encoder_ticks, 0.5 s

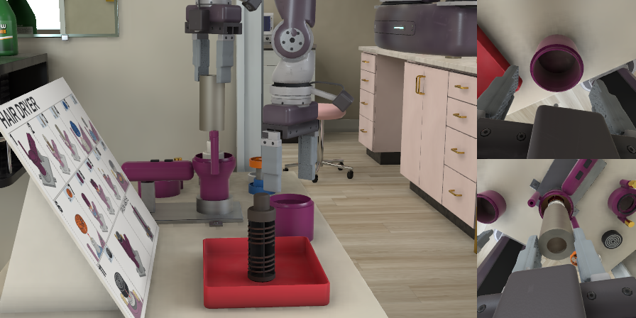R joints -23 34 23 86 0 35 -21, 463 -13 257, 3 2 -100, 70 -71 1, 44. L joints -10 28 60 88 3 3 -32, 343 137 102, 0 0 -100, -64 -76 0, 94. Torso joints 822. Base. Camera 499 1253 361, -6 -98 -20, -100 7 0
1781,2432,2306,3030,2052,2452,1805,44,1931,2369,2735,3051,2077,2081,1679,94,822,0,0,2048

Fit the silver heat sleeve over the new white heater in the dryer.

1782,2459,2304,3011,2055,2464,1798,36,1931,2369,2736,3050,2079,2081,1677,94,822,0,0,2048
